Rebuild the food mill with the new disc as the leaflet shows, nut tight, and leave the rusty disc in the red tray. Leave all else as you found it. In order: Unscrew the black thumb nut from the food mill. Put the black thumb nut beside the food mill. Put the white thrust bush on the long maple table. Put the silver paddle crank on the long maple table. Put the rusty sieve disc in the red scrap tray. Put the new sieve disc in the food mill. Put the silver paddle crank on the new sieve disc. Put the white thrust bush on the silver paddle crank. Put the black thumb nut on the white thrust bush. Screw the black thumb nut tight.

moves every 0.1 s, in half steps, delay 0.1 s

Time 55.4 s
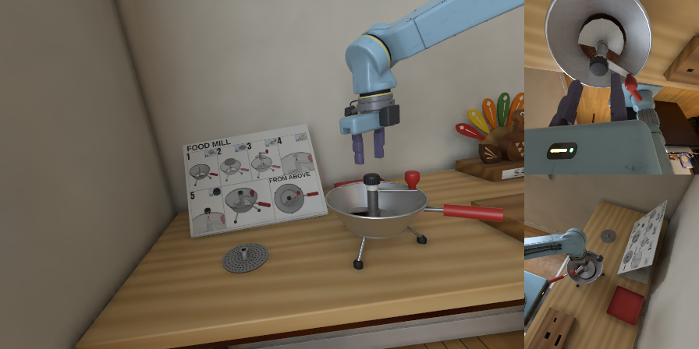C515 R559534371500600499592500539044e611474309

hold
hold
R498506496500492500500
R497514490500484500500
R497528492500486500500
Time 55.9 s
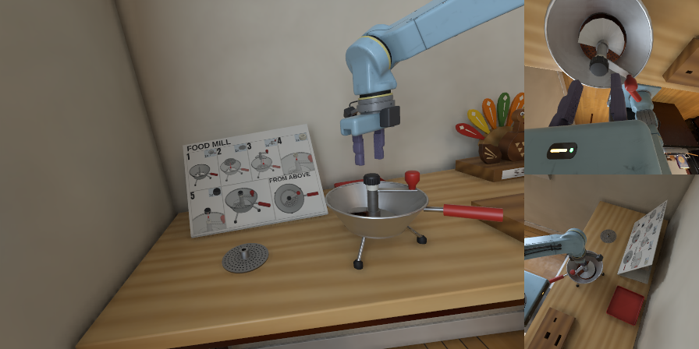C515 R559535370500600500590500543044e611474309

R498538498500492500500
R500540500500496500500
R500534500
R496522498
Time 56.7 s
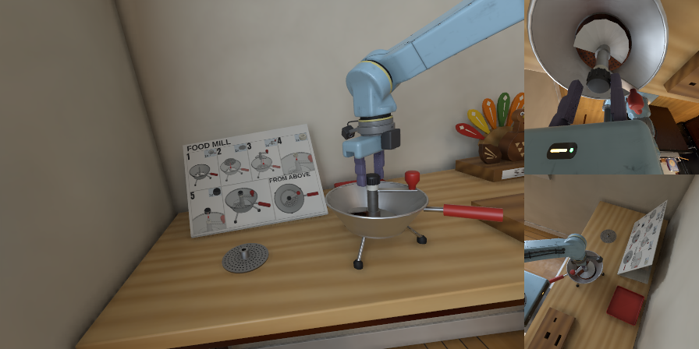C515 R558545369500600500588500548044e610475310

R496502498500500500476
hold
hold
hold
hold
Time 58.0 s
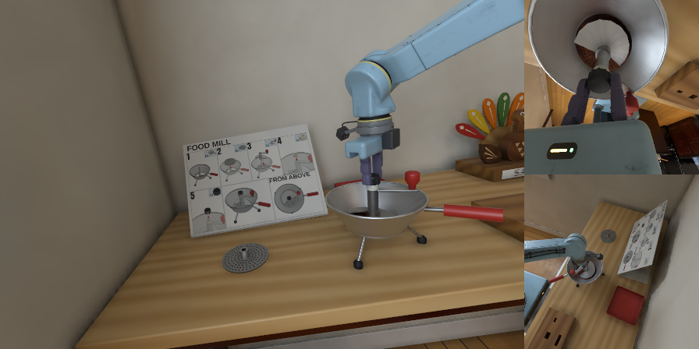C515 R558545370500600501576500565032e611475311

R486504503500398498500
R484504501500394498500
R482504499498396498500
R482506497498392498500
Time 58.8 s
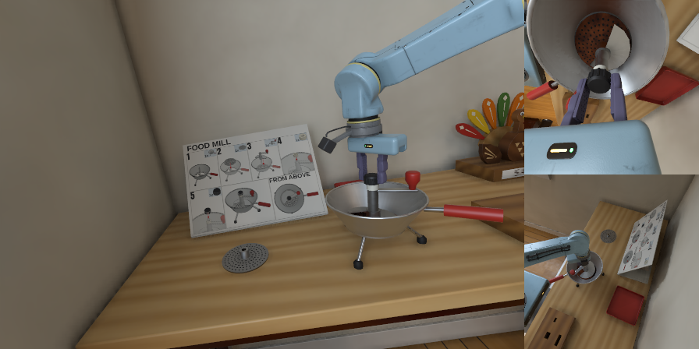C515 R552545371500600501438499578032e613478319

R491506483498390498500
R493506481500390498500
R498504480500388498500
R502506480498388498500e521502514
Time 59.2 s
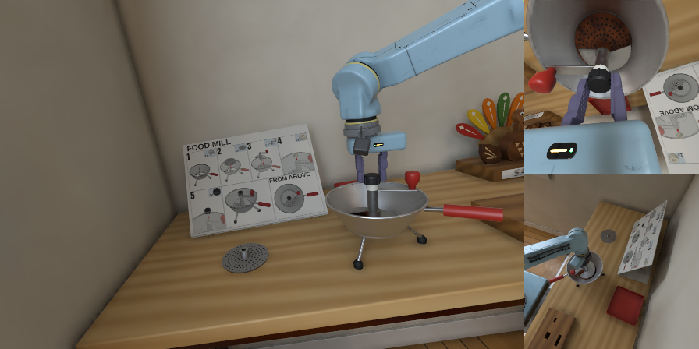C515 R550545368500600501400500507032e616479321

R503506482498392498500e523504516
R507504485500394498500e521504512
R509504485500396498500e521504510
R511504489500394498500e521504512
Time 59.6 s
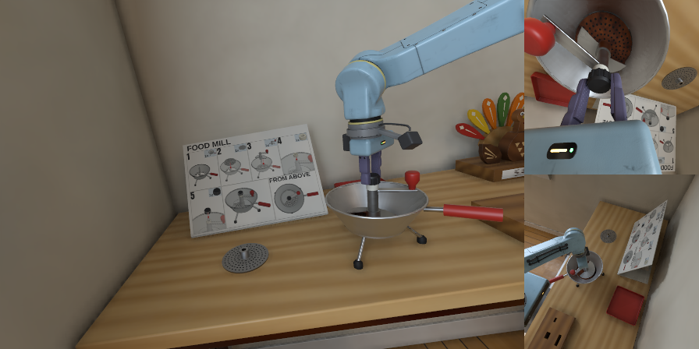C515 R551545365499600500427500432032e620480324

R513506491500392498500e521504514
R515504493502392498500e523506514
R514504497502394498500e523508516
R512506501502398498500e521510520
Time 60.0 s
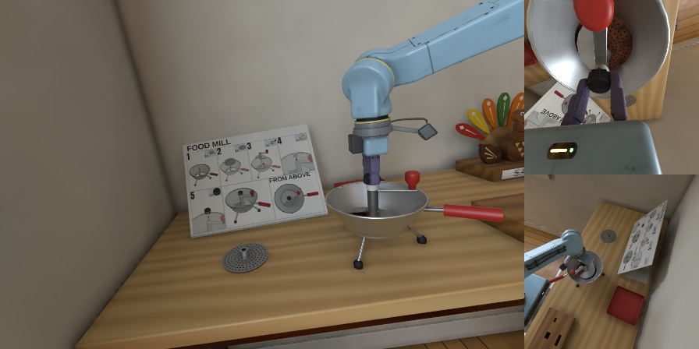C515 R554545363499600500499500400032e626480326

R512506503502398498500e520512522
R512504505502398498500e520514522
R509506509500398498500e520520528
R507506511500400500500e519524534
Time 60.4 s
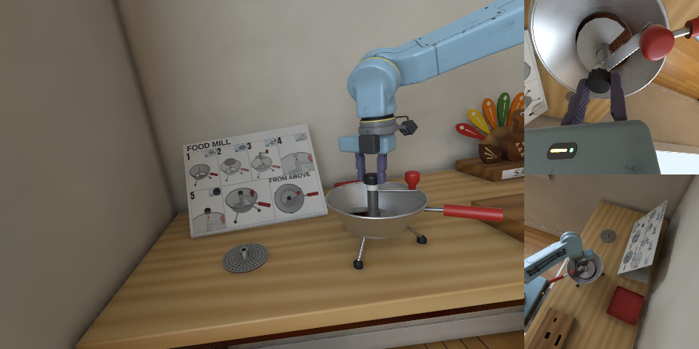C515 R557545364500600500568500427032e630483331

R505504510500396500500e518524531
R501506512500398498500e517534541
R499506512500398500500e521558564
R497506512500404500500e519566568
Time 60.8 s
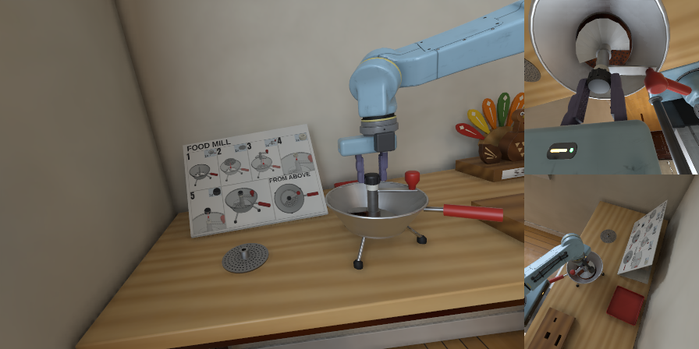C515 R558545367500600500600500493032e634488338

R495506510500422500500e506550549
R496506506500448500500e500526524
R496506502500474498500
hold
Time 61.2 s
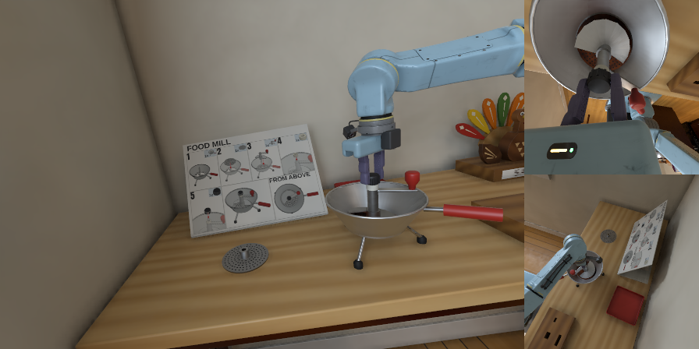C515 R558545369500600500587500549032e637498347

hold
R498506498500500500510
hold
hold
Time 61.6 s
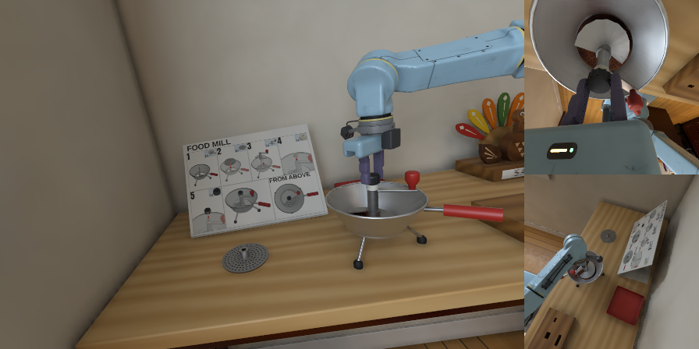C515 R558545369500600500586500551034e637498348

R496504498
hold
R500500498500520500500
R504498496498546500500
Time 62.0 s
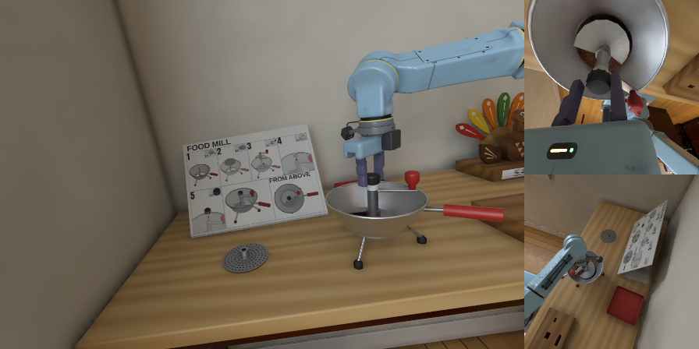C515 R558545369500600500587500549042e637498348

R507496491498570500500e499464468
R507496487500590500500e487434435
R501498482502598500500e471422411
R497500484500598502500e468440423
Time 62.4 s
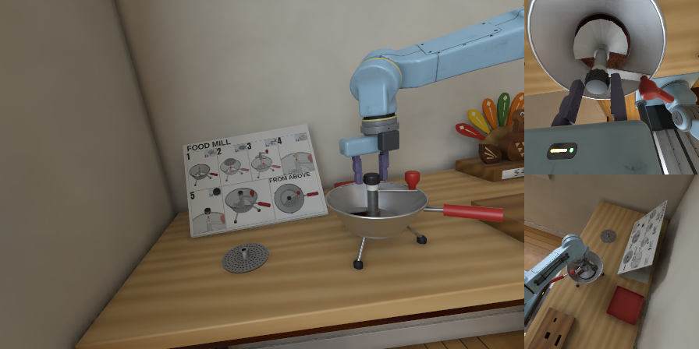C515 R559545367501600500600499494042e636490340

R495498486500600502500e476464450
R491498485500602502500e480478468
R487500487500600500500e480484476
R487500491500600500500e477488480
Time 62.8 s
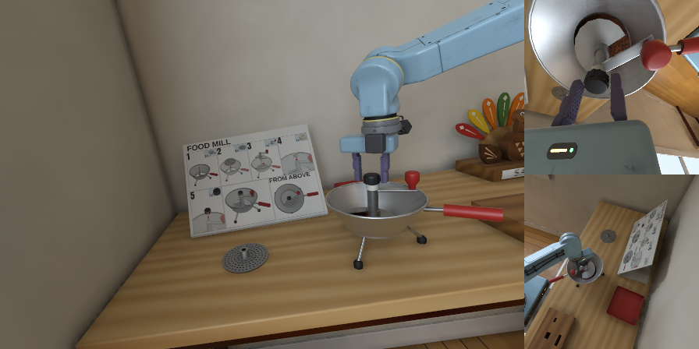C515 R558545363500600500568500427042e630481328

R483500493500602500500
R482500495500602500500
R482500499500604500500
R484500505500604502500
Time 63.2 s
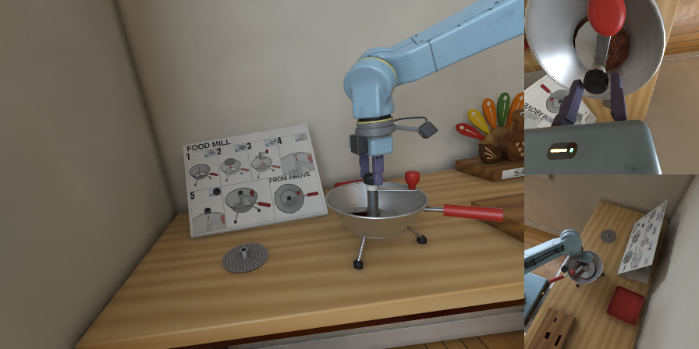C515 R554545362500600500496500400042e624479323

R483500507500602502500
R483500509500604500500e476502496
R485500513500608500500e476504500
R489500515500608500500e478504498
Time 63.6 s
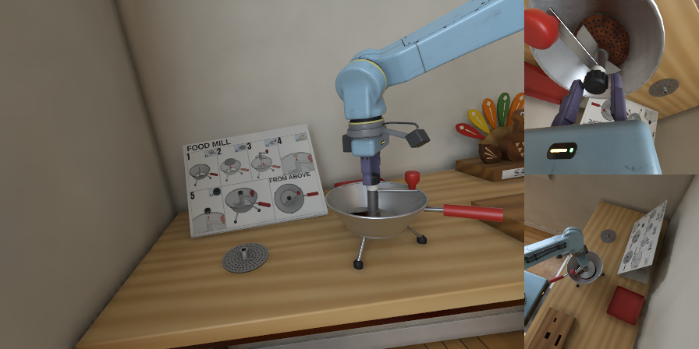C515 R550545364500600500426500433042e619478321

R493500515500606500500
R497502518500606500500
R502502520500610502500
R505500518500610502500
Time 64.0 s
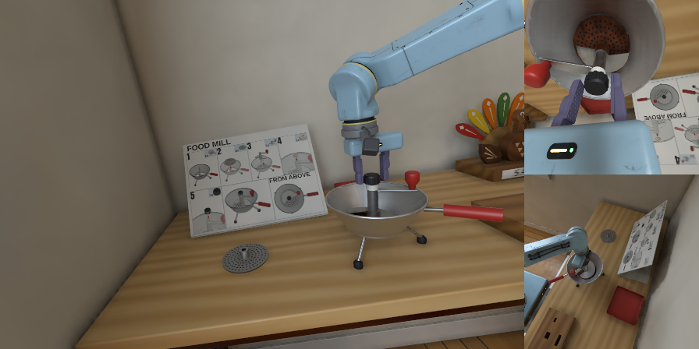C515 R549545368500600500400500509042e614479320

R509498517500610500500
R511500515500610500500
R515500511500606502500
R517500509500608502500e499496492
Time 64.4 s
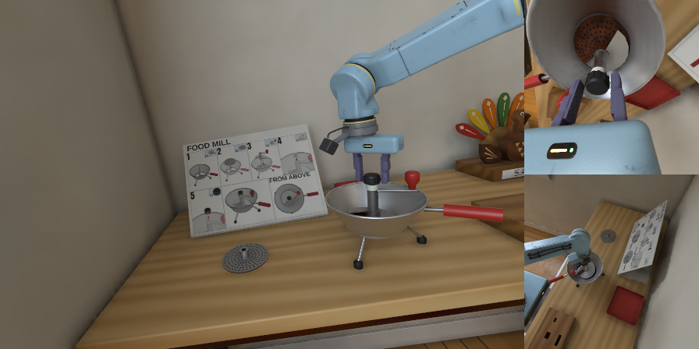C515 R551545371500600500440500580042e611479318

R518500505500610500500
R518500503500608500500
R518500497502604502500
R519500493502604502500
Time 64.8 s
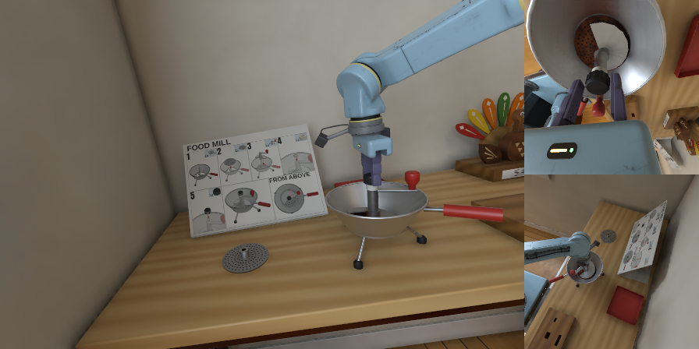C515 R555545372500600500518500598042e610477315

R515500491500592500500
R509500491500572500500
R502500494500544500500
R498500494500516500478
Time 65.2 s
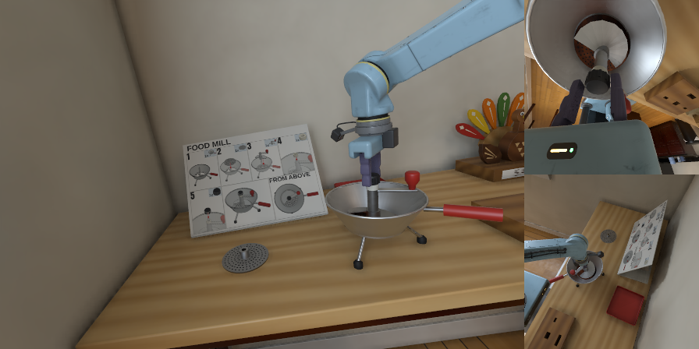C515 R558545370500600500572500569042e609476311

R498500498500504500500
R498500498
hold
hold
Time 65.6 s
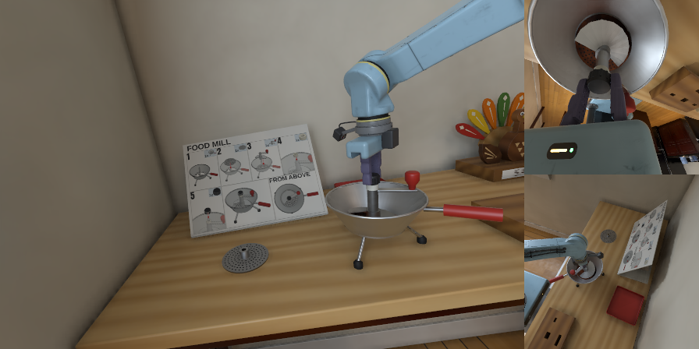C515 R557545370500600500575500566032e609475310

hold
hold
R498500500500486500500
R496502502500464500500
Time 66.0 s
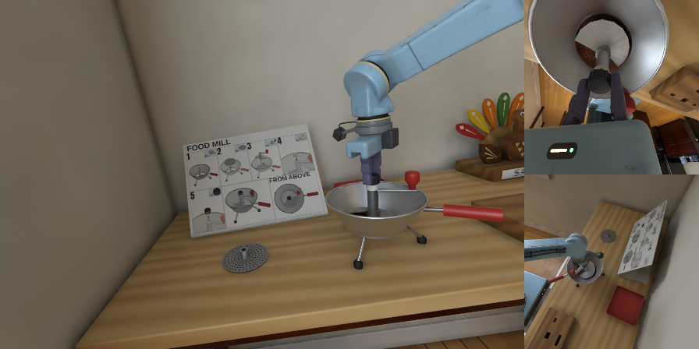C515 R557545370500600500574500567031e609475310

R492502503500436500500
R488502505500412500500
R486502503498398500500e508508525
R484502501498392498500e510508525
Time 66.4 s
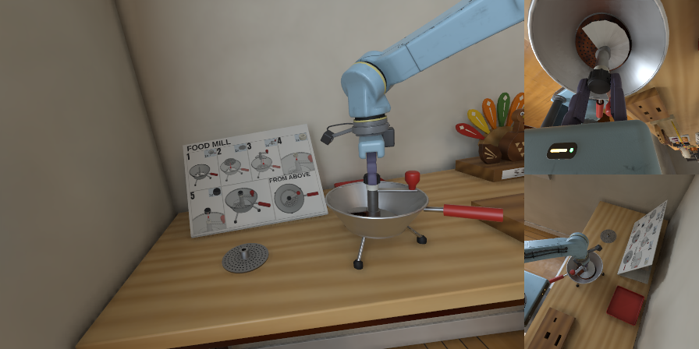C515 R556545371500600500530500595031e609476312

R484502497500392498500
R484502495500392498500
R485502493498390498500
R485502489498388498500
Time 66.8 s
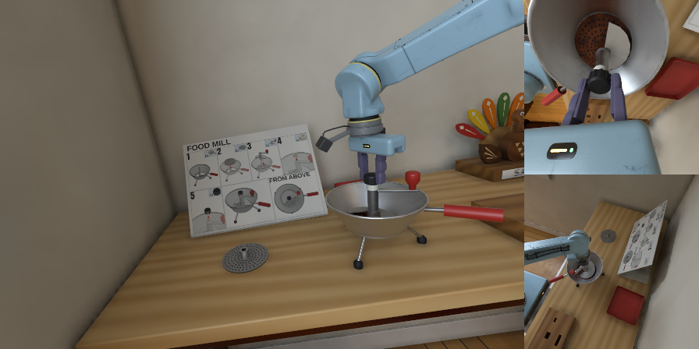C515 R553545371500600500451500587031e611477316

R489502487500390500500
R491502485500392498500
R493502483498390498500e515504513
R497502482498390498500e519504514
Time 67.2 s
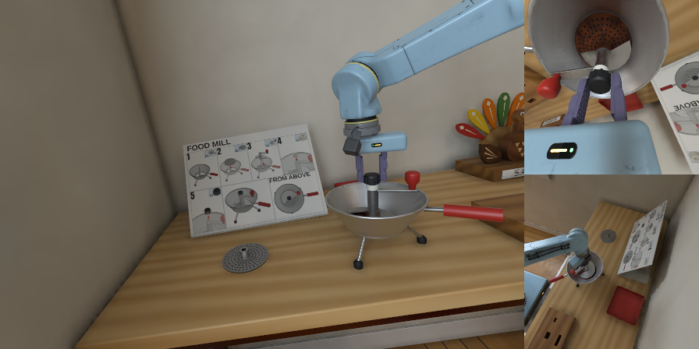C515 R551545368500600501403500523031e613478319

R501502482498392498500
R503502484498392498500
R507502485500392498500
R509502487500394498500
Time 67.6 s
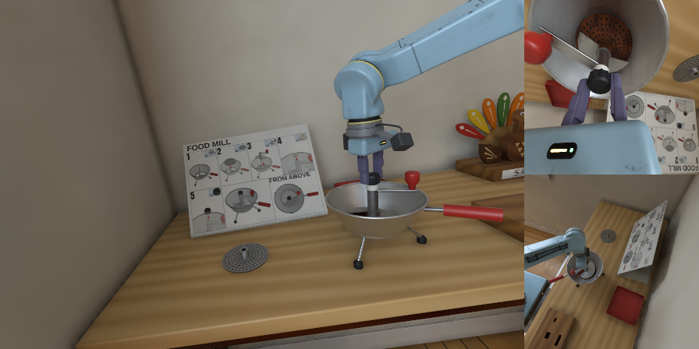C515 R551545365499600500417500445031e617478321

R511502489500396498500
R513502493500396498500e525504514
R512502495502396498500e525506516
R514500499502396498500e523506516
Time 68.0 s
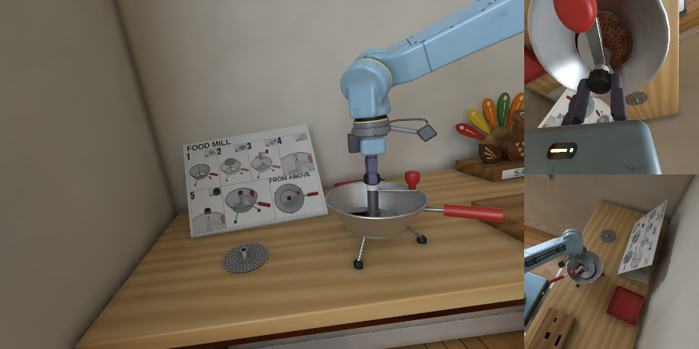C515 R554545364499600500481499402031e622479323

R514500501502398498500e523508516
R514500503502396498500
R511500507502398498500
R509500509502398500500
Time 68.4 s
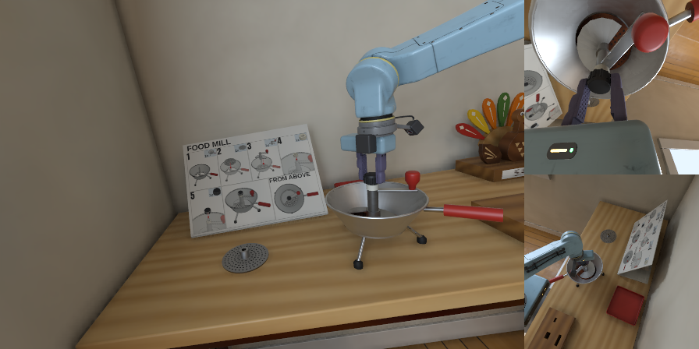C515 R556545364500600500556500417031e627481326

R507500511502396500500e524520532
R505500512502400500500e525526540
R503502514500400500500e528540554
R499502512500400500500e531560571
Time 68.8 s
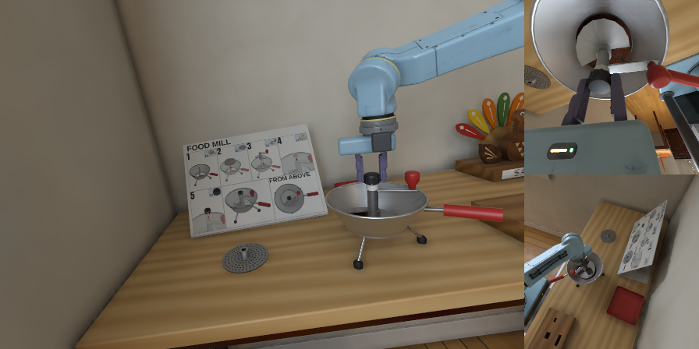C515 R558545366501600500598499479031e631485333

R497502514500400500500e526574578
R495502512500414500500e514558557
R495502508498432500500e502530528
R496502504498460500500
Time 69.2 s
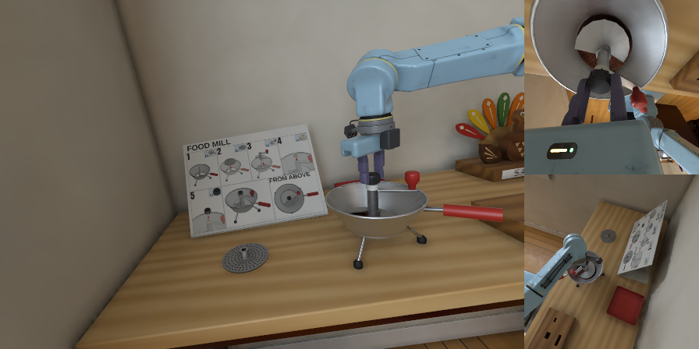C515 R558545369500600501588499547031e636497347

hold
R498502500500498500500
hold
R498502500500500500511
hold
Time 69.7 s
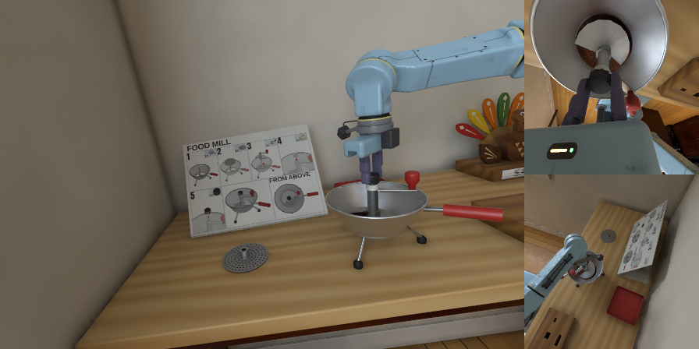C515 R558545369500600500582500557031e636498348

hold
hold
hold
R502502498500518502500
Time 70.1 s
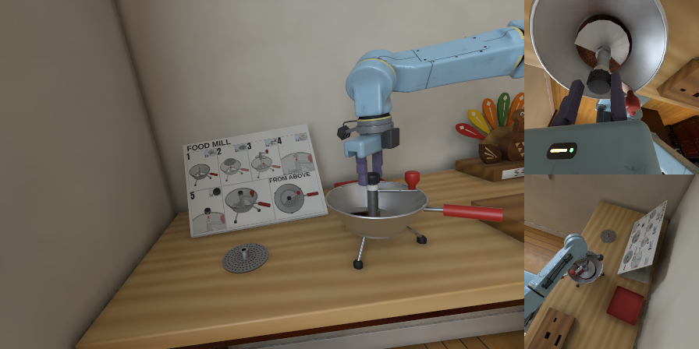C515 R558545370500600500582499558042e636498348

R506500496500544502500
R509498491498568500500e502472472
R507498487498588500500e489440441
R503498482500598500500e475424416
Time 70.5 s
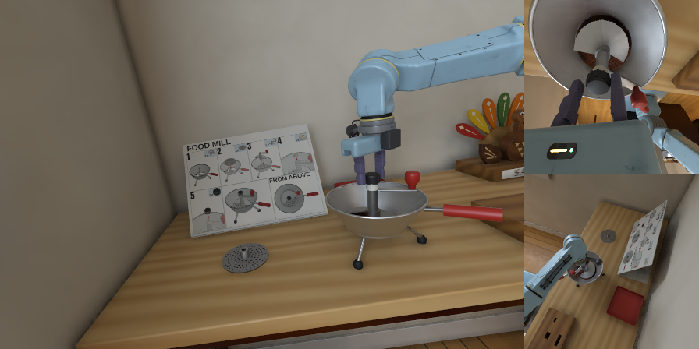C515 R559545369500600500595500531042e637495345

R499498482502600500500e468434419
R495498486502600502500e476460446
R493500487500600502500
R491500485500600502500
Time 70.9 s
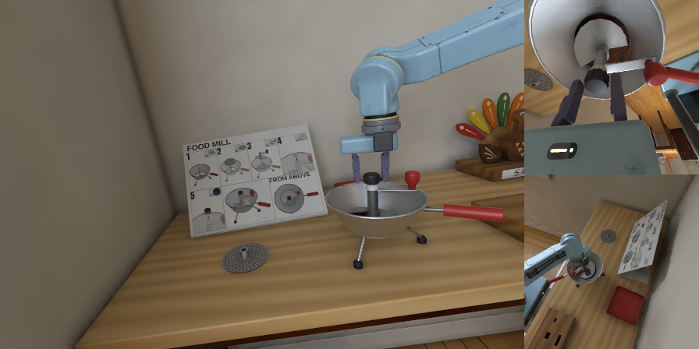C515 R559545365500600500590500457042e631482330

R485500487500600500500
R485500491500600500500
R482500497500600500500
R482498499500600502500
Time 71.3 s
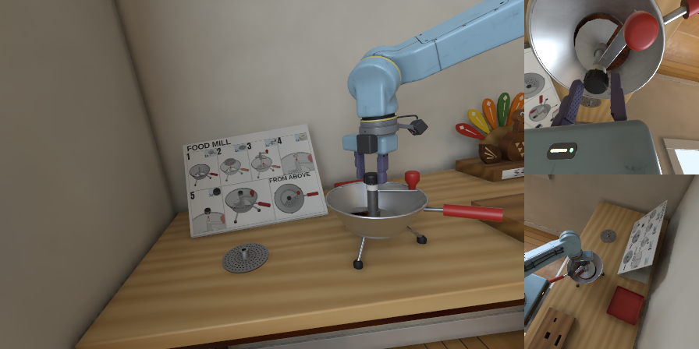C515 R556545362500600500535500406042e626479324

R482500501500600502500
R484500505500602500500e478500494
R483500507500604500500
R487502511500606500500
